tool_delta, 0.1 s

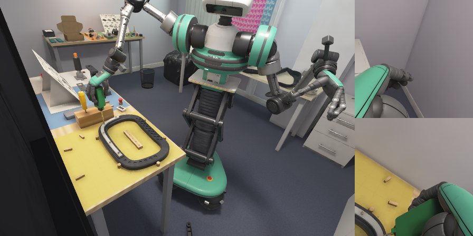R -337 459 796, -2 100 0, -81 -2 -58, 36, tips 0 27 124, 21 75 127, 7 82 128, -13 84 122, -28 86 109. L 453 259 511, -72 59 -37, -46 0 89, 96, tips 15 12 123, 21 -106 124, 4 -106 125, -13 -107 122, -28 -104 102. Base. Camera 656, 5 56 82, 100 -8 0

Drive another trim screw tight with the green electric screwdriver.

R499499495500500485486t517520497i499494499m497491499r500501500 L499500499 B500500500
